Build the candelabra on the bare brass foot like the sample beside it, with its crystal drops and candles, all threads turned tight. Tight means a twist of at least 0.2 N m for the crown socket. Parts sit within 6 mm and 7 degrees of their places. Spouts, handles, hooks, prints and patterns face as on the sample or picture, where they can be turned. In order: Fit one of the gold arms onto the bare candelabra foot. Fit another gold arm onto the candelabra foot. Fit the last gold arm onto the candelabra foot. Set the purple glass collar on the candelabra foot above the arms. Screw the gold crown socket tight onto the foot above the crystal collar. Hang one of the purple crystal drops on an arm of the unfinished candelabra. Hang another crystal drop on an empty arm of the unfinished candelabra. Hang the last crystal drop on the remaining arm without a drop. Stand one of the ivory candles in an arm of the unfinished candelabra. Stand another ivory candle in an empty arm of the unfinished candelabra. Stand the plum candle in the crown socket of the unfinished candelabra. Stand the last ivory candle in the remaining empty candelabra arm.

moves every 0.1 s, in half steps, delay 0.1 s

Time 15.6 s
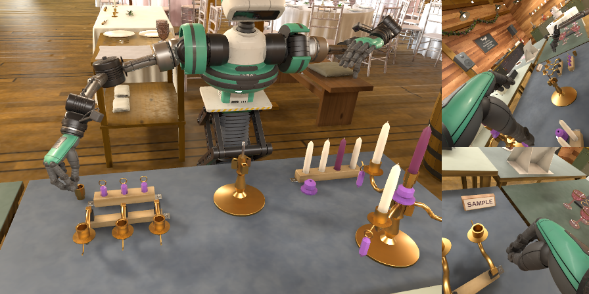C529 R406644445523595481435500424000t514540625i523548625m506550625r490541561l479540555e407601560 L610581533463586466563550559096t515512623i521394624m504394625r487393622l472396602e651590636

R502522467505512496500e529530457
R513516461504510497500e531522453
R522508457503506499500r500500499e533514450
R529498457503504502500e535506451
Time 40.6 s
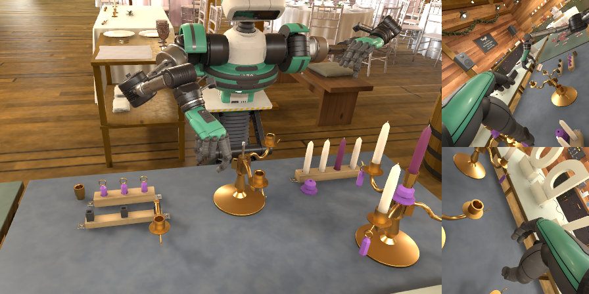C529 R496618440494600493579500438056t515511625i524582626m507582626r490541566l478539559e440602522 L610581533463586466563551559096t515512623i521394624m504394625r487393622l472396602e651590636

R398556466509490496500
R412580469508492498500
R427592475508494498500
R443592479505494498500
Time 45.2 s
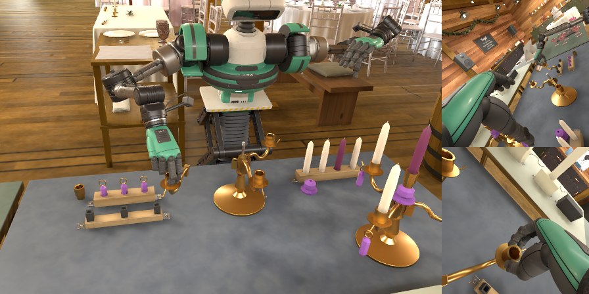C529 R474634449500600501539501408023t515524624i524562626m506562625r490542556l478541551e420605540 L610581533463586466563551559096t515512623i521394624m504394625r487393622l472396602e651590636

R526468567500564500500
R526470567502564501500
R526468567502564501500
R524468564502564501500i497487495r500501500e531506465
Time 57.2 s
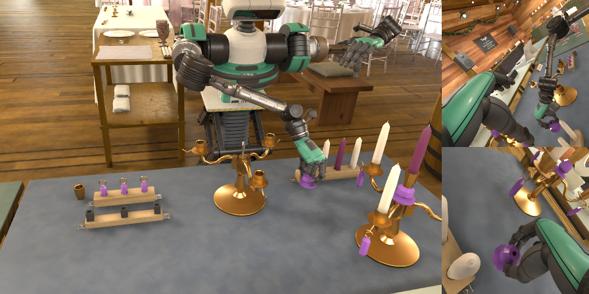C529 R582659491500600500566500425032t515517624i524565625m506563625r490540561l479540555e486583513 L610581533463586466563551559096t515512623i521394624m504394625r487393622l472396602e651590636

R423420432l500500498e419456501
R415414448500496500500r500501497l500501498e411456508
R407412462502496501500e404458515
R403410473502496501500e405462522
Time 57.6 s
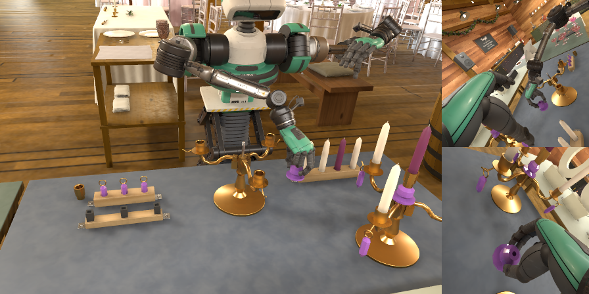C529 R565642477500600500568500427032t515517625i524565625m506563625r490541558l479540553e469573513 L610581533463586466563551559096t515512623i521394624m504394625r487393622l472396602e651590636

R400412483r499501499l500501499e404472529
R400412490500496500500e404474536
R398416510e406478546
R401420529501496503500r500501499l500501499e410484550
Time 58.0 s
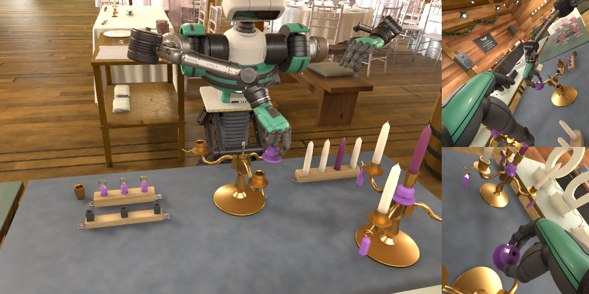C529 R544624474500600500570500428032t515517625i524565625m506563625r490542557l478541552e449567519 L610581533463586466563551559096t515512623i521394624m504394625r487393622l472396602e651590636

R410434541e416496552
R425448540502498501500e431498549
R452484528502498501500
R479516513
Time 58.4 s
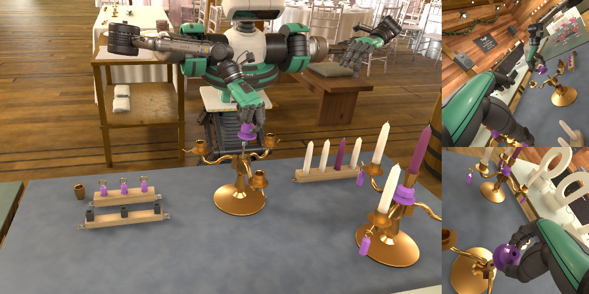C529 R526611482500600500571499430032t515517625i524565625m506563625r490542556l478542551e431565530 L610581533463586466563551559096t515512623i521394624m504394625r487393622l472396602e651590636

R495524504
hold
hold
hold
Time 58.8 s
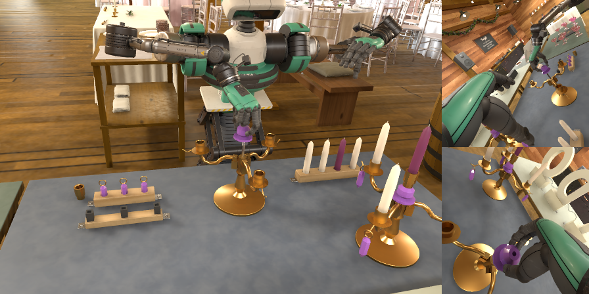C529 R525615482499600500571501430032t515517625i524565625m506563625r490542556l478542551e428567531 L610582533463586466563550559096t515512623i521394624m504394625r487393622l472396602e651590636

hold
hold
R499498497503500499500
R500498496504500497500
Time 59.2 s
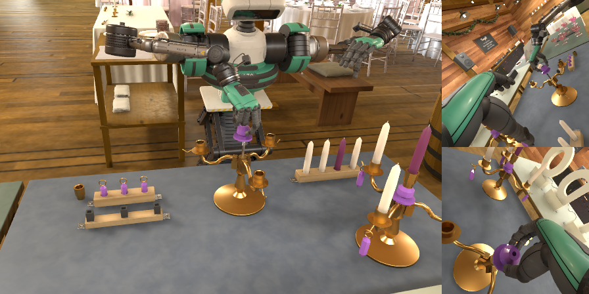C529 R524614483499600500571501430032t515517625i524565625m506563625r490542556l478542551e428566531 L610581533463586466563550559096t515512623i521394624m504394625r487393622l472396602e651590636

R502498497505500496500
R502498497506500494500
R502498497505500496500
R500500500
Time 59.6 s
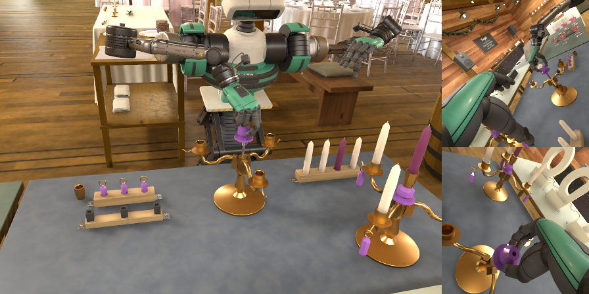C529 R525614482503600504571501430032t515517625i524565625m506563625r490542556l478542551e428567531 L610581533463586466563550559096t515512623i521394624m504394625r487393622l472396602e651590636

R499502502
R499504502
R500504500
R500508500
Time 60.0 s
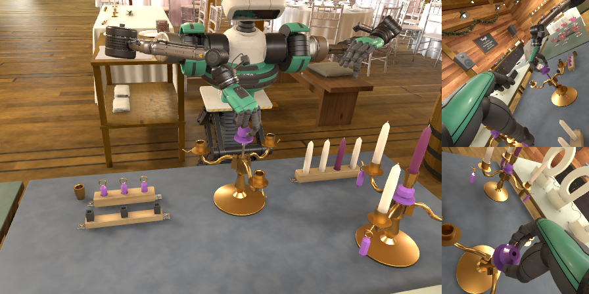C529 R525615482503600505571501430032t515517625i524565625m506563625r490542556l478542551e428568531 L610581533463586466563550559096t515512623i521394624m504394625r487393622l472396602e651590636

R500510500
R499510502
R499508502
R500508500
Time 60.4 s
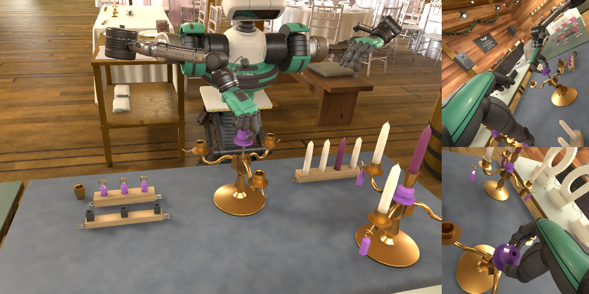C529 R525618482503600505571501430032t515517625i524565625m506563625r490542556l478542551e428568531 L610581533463586466563550559096t515512623i521394624m504394625r487393622l472396602e651590636

R500512500
R499510502
R501510503
R499510502
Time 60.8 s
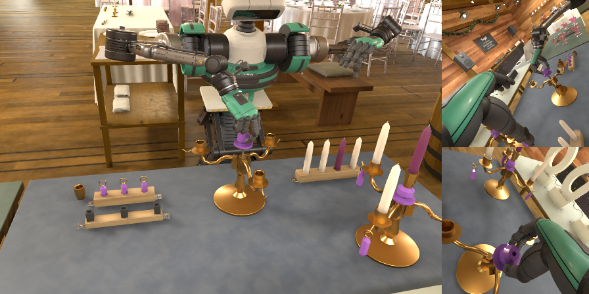C529 R525620482503600505571501430032t515517625i524565625m506563625r490542556l478542551e428569531 L610581533463586466563550559096t515512623i521394624m504394625r487393622l472396602e651590636

R499510502
R500498500t500516497i499491497m500493498r500501500
hold
hold
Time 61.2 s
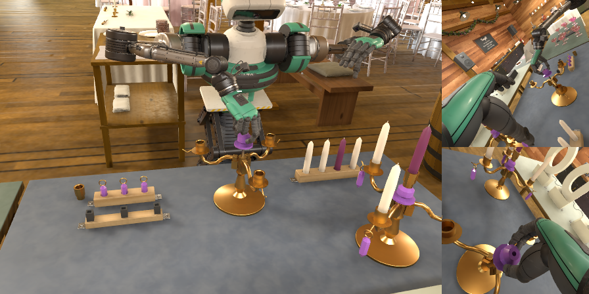C529 R525620482503600505571501430032t514517625i524564625m506563626r490543556l478542551e428570530 L610581533463586466563551559096t515512623i521394624m504394625r487393622l472396602e651590636

hold
hold
hold
hold
R499498502500498500500
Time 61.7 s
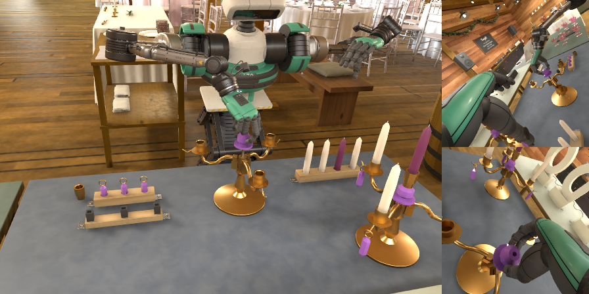C529 R525620482503600505571501430032t513516624i524564625m507563626r490543556l478542551e428570530 L610581533463586466563551559096t515512623i521394624m504394625r487393622l472396602e651590636

R500498500500490500500t503516497
R501498498500484500500
R500502500500486500500
R502506501
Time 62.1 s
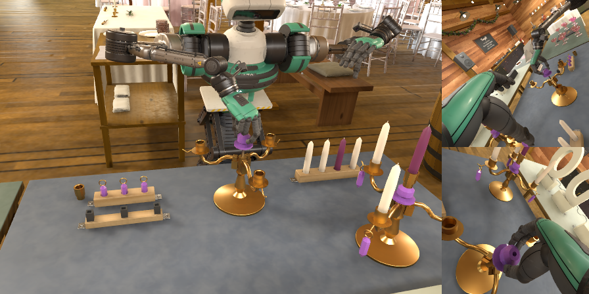C529 R525620481502600505577501436032t514516624i524564625m507563626r490543556l478542551e428570530 L610581533463586466563550559096t515512623i521394624m504394625r487393622l472396602e651590636

R500508500
R499510502
R499510502
R501510503
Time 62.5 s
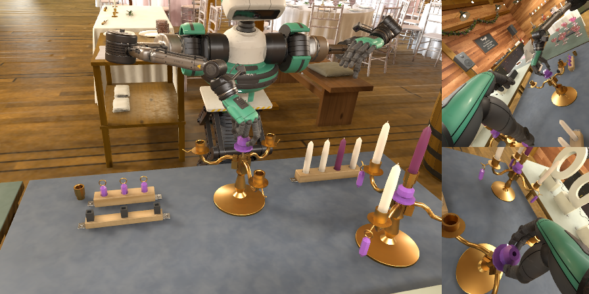C529 R525623481502600505578501437032t514516624i524564625m507563626r490543556l478542551e428571530 L610581533463586466563550559096t515512623i521394624m504394625r487393622l472396602e651590636

R501510503
R500510500
R500510500
R499510502
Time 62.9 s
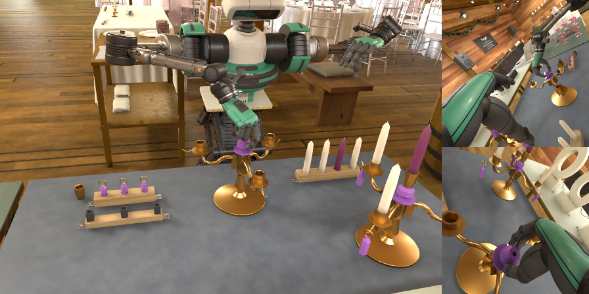C529 R525625481502600505578501437032t514516624i524564625m507563626r490543556l478542551e428572530 L610581533463586466563550559096t515512623i521394624m504394625r487393622l472396602e651590636

R499508502
R500508500
R500510500
R499510502
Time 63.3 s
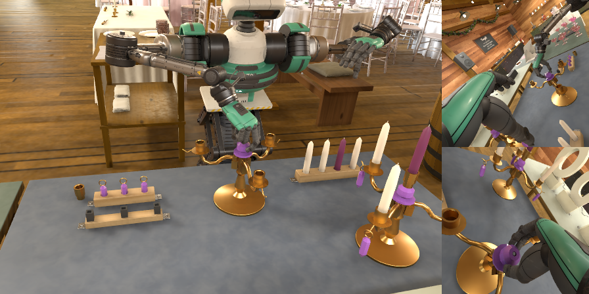C529 R525628481502600505578501437032t514516624i524564625m507563626r490543556l478542551e428573530 L610581533463586466563550559096t515512623i521394624m504394625r487393622l472396602e651590636

R499510502
R499510502t503516498m499493497
R501510503
hold
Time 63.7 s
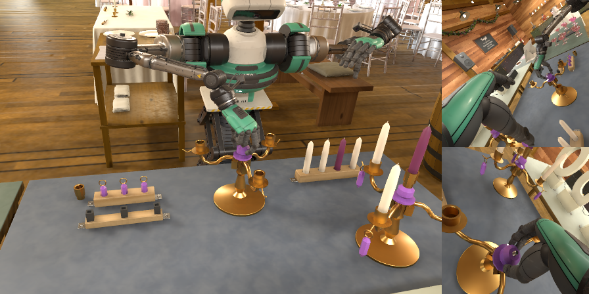C529 R525630482502600505577501437032t515516624i524564625m506563625r490543556l478542551e428574529 L610581533463586466563550559096t515512623i521394624m504394625r487393622l472396602e651590636

hold
R500500500
Rt501508499i499496499m500497499
Rt499500500i500501500m500501500
R499500502t500499500
Rt500499500i500502500m500502500
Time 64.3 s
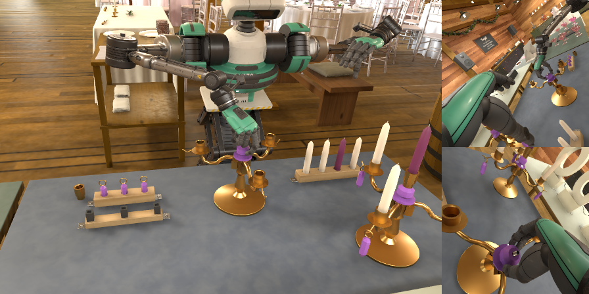C529 R525631482502600505578501437034t515515625i524565625m506563625r490543556l478542551e428574529 L610581533463586466563550559096t515512623i521394624m504394625r487393622l472396602e651590636

Rt500498500i500502500m500502500
Rt500497500i500503500m500503500
Rt500493500i500512500m500513500r500500503l500500502
Rt500496500i500512500m500514500r500500504l501498505
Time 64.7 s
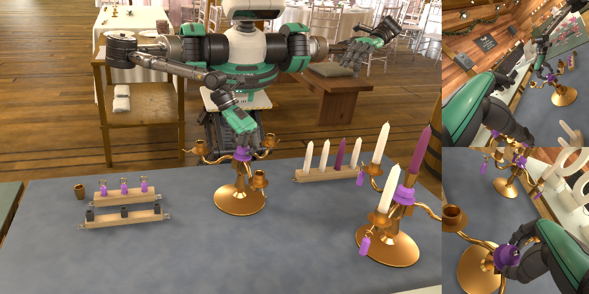C529 R525631482502600505578501437039t515513625i524568625m506566625r490543556l478542551e428574529 L610581533463586466563550559096t515512623i521394624m504394625r487393622l472396602e651590636

Rt500500499r500499503l501497505
Rt500504500r500498506l501498505
Rt500504500l500500503
Rr500500503l500500502
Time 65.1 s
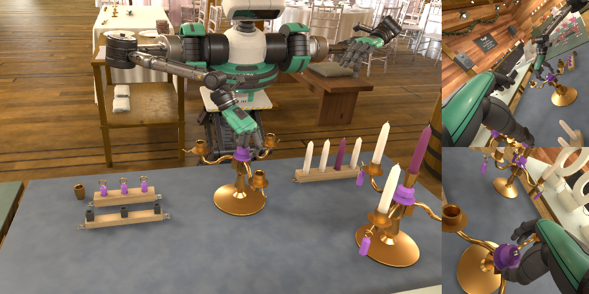C529 R525631482502600505578501437054t515511624i524579625m506580625r490542561l479539556e428574529 L610581533463586466563551559096t515512623i521394624m504394625r487393622l472396602e651590636

R500488500r500500502l500500502
R500468500e501482503
R488456493500502500500
R468454484500504500500r500499501
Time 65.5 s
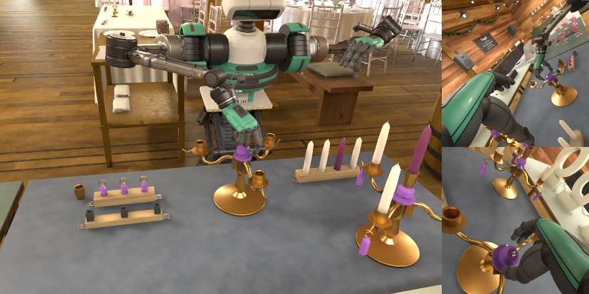C529 R525628482502600505577501437051t515513624i524580625m506580625r490541565l478539559e428573530 L610581533463586466563550559096t515512623i521394624m504394625r487393622l472396602e651590636

R439476470500506500500
R411506455500508500500
R393528449500510500500
R388534451499512502500
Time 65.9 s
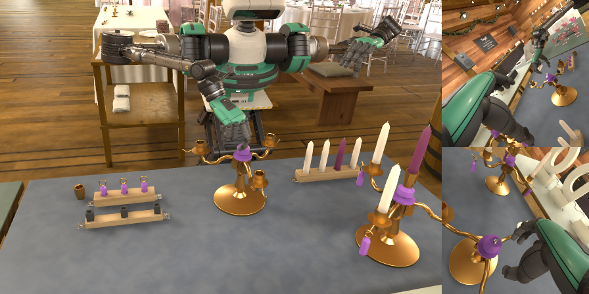C529 R513623476502600504575501434051t515513624i524580625m506580625r490540566l478539559e422574535 L610581533463586466563551559096t515512623i521394624m504394625r487393622l472396602e651590636

R386534459499512502500e461520545
R382536469499512502500e465518547
R381534479497512501500
R380538490499512502500
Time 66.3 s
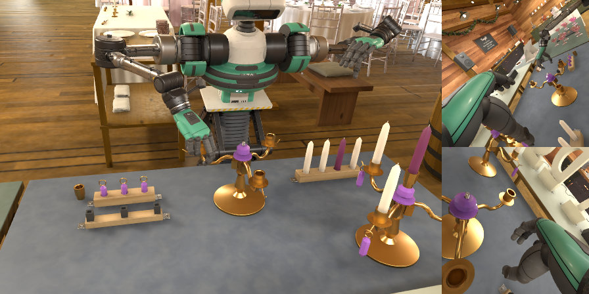C529 R488630467502600504569501427051t515513624i524580625m506580625r490540566l478539559e414579544 L610581533463586466563551559096t515512623i521394624m504394625r487393622l472396602e651589636

R378536496499512502500
R377536498499512502500
R378534496497512501500
R378536496499512502500
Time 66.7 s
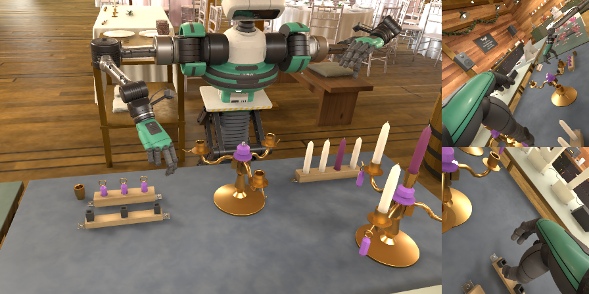C529 R462639466502600503562501422051t515513624i524580625m506580625r490540566l478539559e407584557 L610581533463586466563551559096t515512623i521394624m504394625r487393622l472396602e651589636

R378538501499512502500
R379536503499512502500
R380536513499512502500
R381534525499512502500e493512542
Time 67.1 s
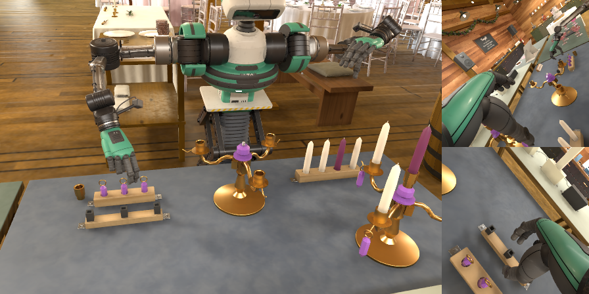C529 R436646466501600501555500417051t515513624i524580625m506580625r490540566l478539559e404586565 L610581533463586466563551559096t515512623i521394624m504394625r487393622l472396602e651589636

R384534536499512502500e493516544
R387532542499510502500e494516547
R396530543499510502500
R409528541499508502500
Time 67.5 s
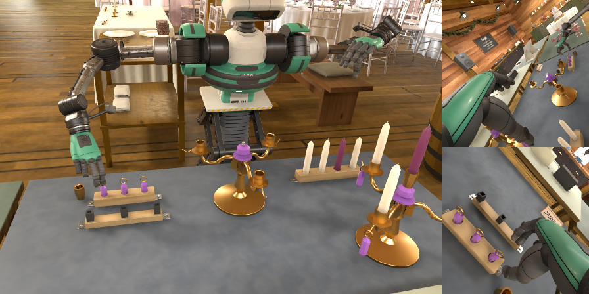C529 R411654473501600501548500412051t515513624i524580625m506580625r490540566l478539559e402589574 L610581533463586466563551559096t515512623i521394624m504394625r487393622l472396602e651590636

R435528530499506502500
R466532515
R488528505500502500500
hold
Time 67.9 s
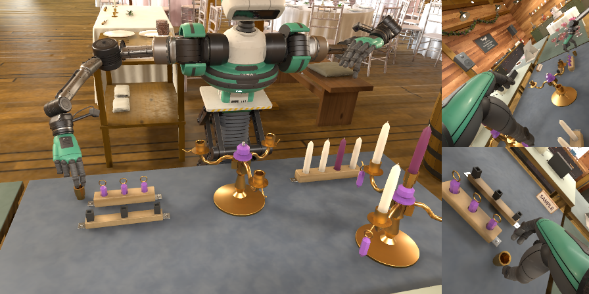C529 R397660479500600500544500410051t515513624i524580625m506580625r490540566l478539559e402590578 L610581533463586466563551559096t515512623i521394624m504394625r487393622l472396602e651590636

R500502500
hold
Rt500501500m500499500
R500508500t500505500i500495500m500495500
R500524500
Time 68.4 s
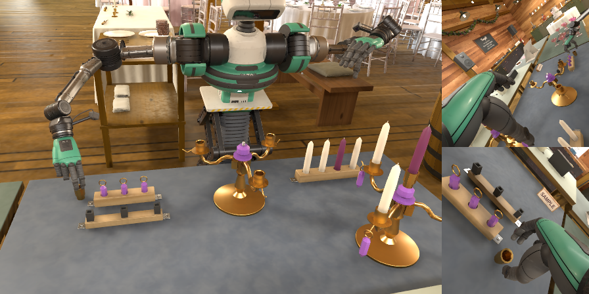C529 R396662479500600500544500410051t515514624i524580625m506580625r490540566l478539559e402590578 L610581533463586466563551559096t515512623i521394624m504394625r487393622l472396602e651590636

R500534500t500505500i500495500m500495500
R500534500t500504500i500495500m500495500
R500524500t500504500i500495500m500495500
R500510500t500504500i500495500m500495500
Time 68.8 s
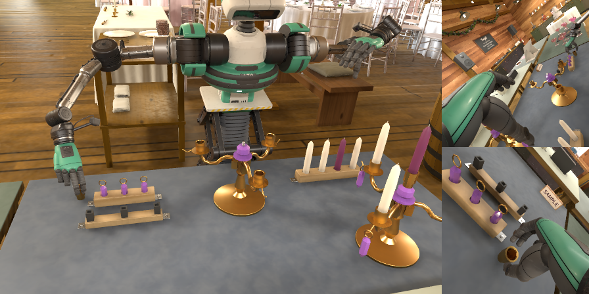C529 R396668479500600500544500410039t515519625i524573625m506573625r490540566l478539559e402590575 L610581533463586466563550559096t515512623i521394624m504394625r487393622l472396602e651590636

Rt500505500i500495500m500495500
Rt500505500i500495500m500495500
Rt500505500i500495500m500495500
Rt500501500i500495500m500498500
